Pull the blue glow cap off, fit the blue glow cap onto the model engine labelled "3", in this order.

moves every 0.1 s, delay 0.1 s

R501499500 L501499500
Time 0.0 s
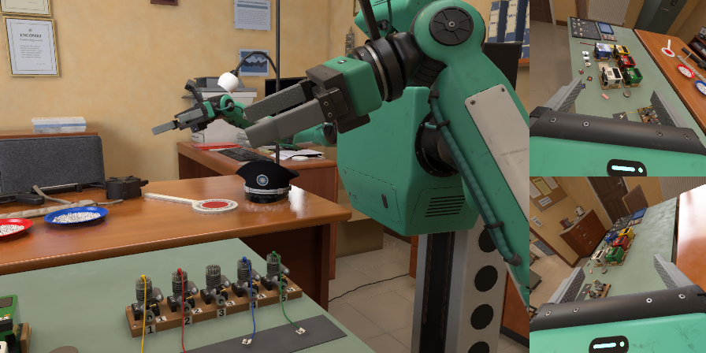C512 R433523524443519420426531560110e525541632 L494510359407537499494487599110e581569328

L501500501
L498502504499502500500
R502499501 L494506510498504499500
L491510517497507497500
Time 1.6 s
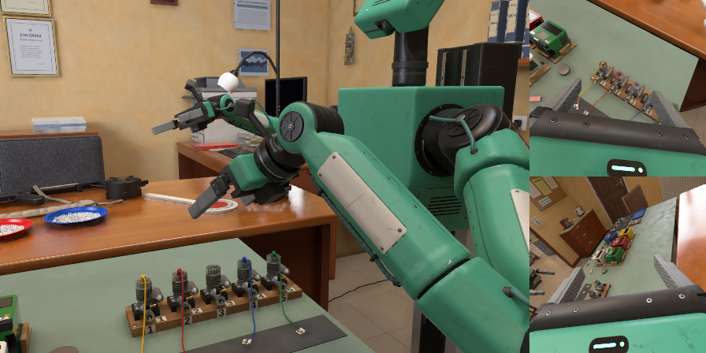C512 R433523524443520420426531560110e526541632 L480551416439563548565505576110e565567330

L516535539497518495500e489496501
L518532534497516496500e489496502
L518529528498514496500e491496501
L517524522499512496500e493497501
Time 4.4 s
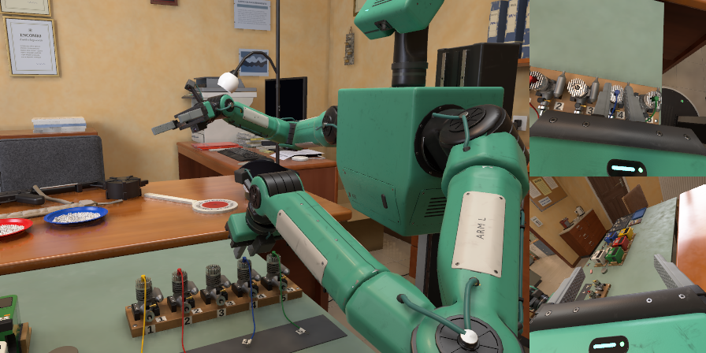C512 R433523524443519420426531560110e525541632 L487584449470573561590500544020e549570339

L500503502
hold
L501500500
L501499500500500500480
hold
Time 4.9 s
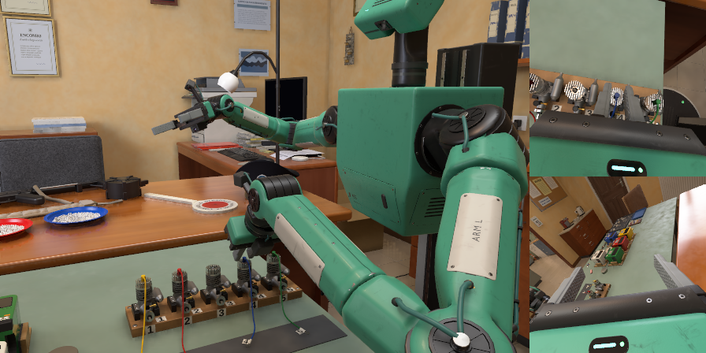C512 R433523524443519420426531560110e526541632 L486585450470573562590500544020e548572340

hold
hold
hold
hold
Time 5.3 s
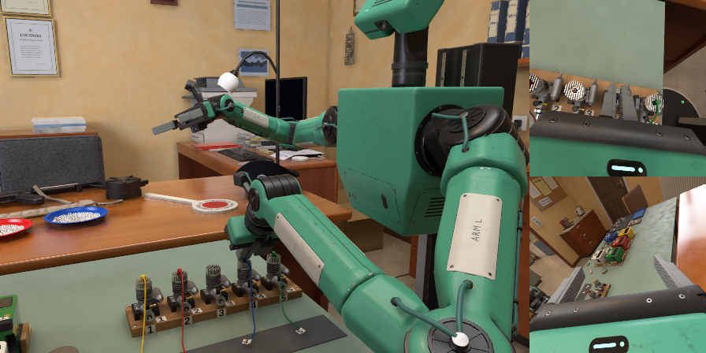C512 R433523524443519420426531560110e525541632 L486585450470573561590500544006e548572340

L501497499
L501495500
L501492500
L500490499
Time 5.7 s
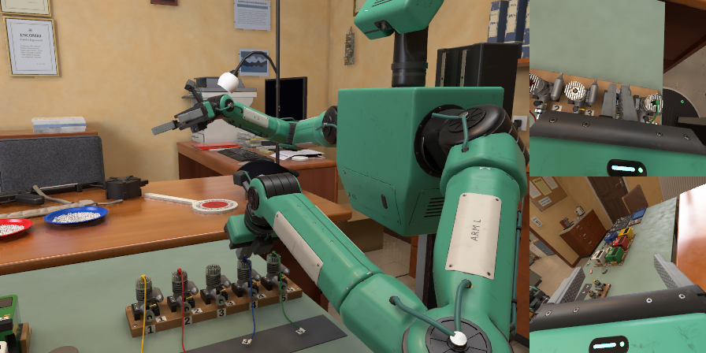C512 R433523524443519420426531560110e525541632 L486584450470573561590500544006e547572340

L495491497
L488494493
L475497487
L467499483
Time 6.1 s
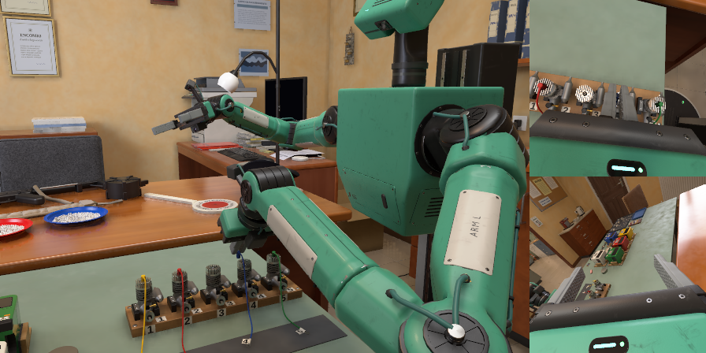C512 R433523524443519420426531560110e526541632 L482581448470573561590500543006e546570340

L473501486
L483502491
L493502496
L499502499
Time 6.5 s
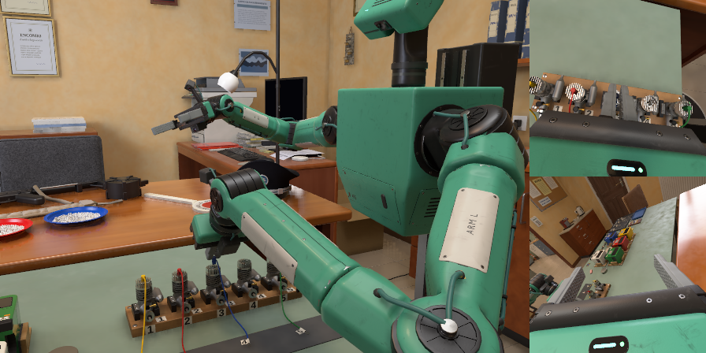C512 R433523524443519420426531560110e525541632 L471582443470573562590500543006e544568340

hold
L501500499
hold
hold
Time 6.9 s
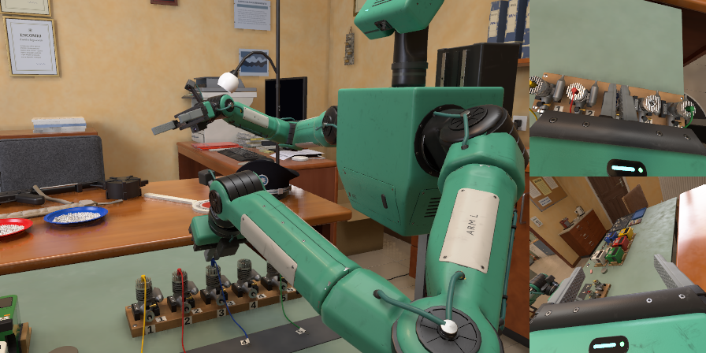C512 R433523524443519420426531560110e526541632 L471583443470573561590500544006e544569340

hold
hold
L501500500
L501501500
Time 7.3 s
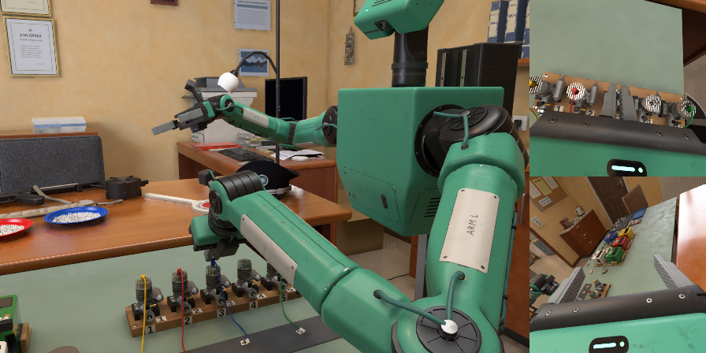C512 R433523524443519420426531560110e526541632 L471583443470573561590500544006e544569340

L501503500
L501504500
L501505500
L501505500
